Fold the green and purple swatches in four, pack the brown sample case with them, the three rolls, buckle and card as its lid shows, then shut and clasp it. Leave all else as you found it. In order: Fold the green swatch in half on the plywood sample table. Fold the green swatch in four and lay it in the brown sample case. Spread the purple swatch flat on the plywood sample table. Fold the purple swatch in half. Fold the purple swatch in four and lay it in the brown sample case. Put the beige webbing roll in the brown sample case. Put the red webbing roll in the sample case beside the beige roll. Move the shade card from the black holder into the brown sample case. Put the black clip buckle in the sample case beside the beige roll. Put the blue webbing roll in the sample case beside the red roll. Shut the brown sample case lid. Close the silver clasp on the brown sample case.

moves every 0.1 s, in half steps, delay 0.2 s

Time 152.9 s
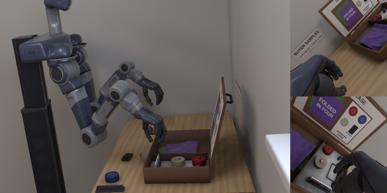C515 R498635602501600500598499481019t515530625i524563626m507564626r490540566l479539559e432638640 L501632722515599492413517546021t515471624i521435625m504436625r488435621l473433609e420641756

hold
B497497495
B489487483
B479475467
B472467456
B470465453
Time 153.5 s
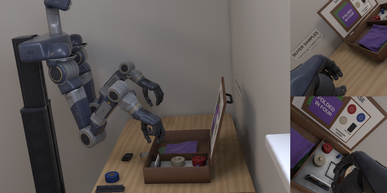C515 R495635599500600500598500479019t515530625i524563626m507564626r490540566l479539559e428638637 L500633719515599491414517547021t515471624i521435625m504436625r488435621l473433609e419641753

B474469459
B483479472
hold
hold
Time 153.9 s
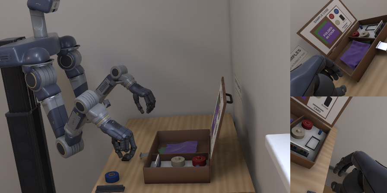C515 R467636568501600501594499466019t515530625i524563626m507564626r490540566l479539559e408638618 L488632686514599490421517559021t515471624i521435625m504436625r488435621l473433609e414641734

hold
hold
hold
hold
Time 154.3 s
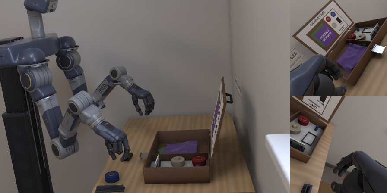C515 R465635567500600500593500464019t515530625i524563626m507564626r490540566l479539559e405638615 L488633685513599489421517560021t515471624i521435625m504436625r488435621l473433609e413641731

hold
hold
hold
hold
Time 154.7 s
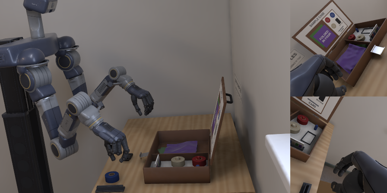C515 R463635566501600500593499464019t515530625i524563626m507564626r490540566l479539559e405638615 L487632683514599490422517560021t515471624i521435625m504436625r488435621l473433609e413641731

R497508536500480500500t500495500i500505500m500505500
R498518570500460500500t500487500i500514500m500513500
R499522584500452500500t500479500i500520500m500521500
R499522584500452500500t500475500i500525500m500523500
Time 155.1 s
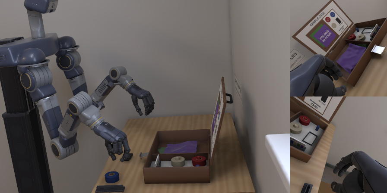C515 R464636569501600500595500470021t515529625i524564626m507565626r490540566l479539559e404638616 L487632684513599490422517560021t515471624i521435625m504436625r488435621l473433609e413641731

R499522584500452500500t500476500i500524499m500524499
R499522582500452500500t500483499
R499522582500452500500
R499524582502452500500
